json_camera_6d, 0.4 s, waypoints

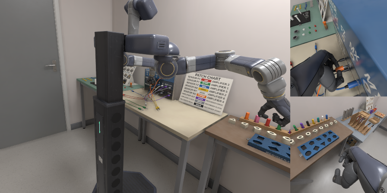R 493 97 611, -4 72 69, 89 34 -31, 10, tips 17 29 106, 18 65 108, 6 43 74, -10 40 66, -21 39 59. L 92 -124 1664, 40 83 38, 68 1 -73, 2, tips 19 -34 106, 18 -57 107, 7 -45 62, -10 -43 55, -22 -42 50. Base. Camera 496, 6 -95 -30
{"right": {"position": [0.493, 0.097, 0.611], "rotation": [0.456, -0.602, 0.656, 0.889, 0.340, -0.306], "gripper": 0.010, "thumb": [0.017, 0.029, 0.106], "index": [0.018, 0.065, 0.108], "middle": [0.006, 0.043, 0.074], "ring": [-0.010, 0.040, 0.066], "little": [-0.021, 0.039, 0.059]}, "left": {"position": [0.092, -0.124, 1.664], "rotation": [0.610, -0.553, 0.568, 0.685, 0.007, -0.729], "gripper": 0.002, "thumb": [0.019, -0.034, 0.106], "index": [0.018, -0.057, 0.107], "middle": [0.007, -0.045, 0.062], "ring": [-0.010, -0.043, 0.055], "little": [-0.022, -0.042, 0.050]}, "base": [0.000, 0.000, 0.000]}

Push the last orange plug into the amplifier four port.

{"right": {"position": [0.493, 0.097, 0.611], "rotation": [0.456, -0.602, 0.656, 0.889, 0.340, -0.306], "gripper": 0.010, "thumb": [0.017, 0.029, 0.106], "index": [0.018, 0.065, 0.108], "middle": [0.006, 0.043, 0.075], "ring": [-0.010, 0.041, 0.065], "little": [-0.022, 0.039, 0.059]}, "left": {"position": [0.098, -0.126, 1.669], "rotation": [0.609, -0.553, 0.569, 0.686, 0.007, -0.728], "gripper": 0.000, "thumb": [0.019, -0.046, 0.100], "index": [0.020, -0.046, 0.101], "middle": [0.007, -0.045, 0.063], "ring": [-0.010, -0.043, 0.056], "little": [-0.022, -0.042, 0.050]}, "base": [0.000, 0.000, 0.000]}
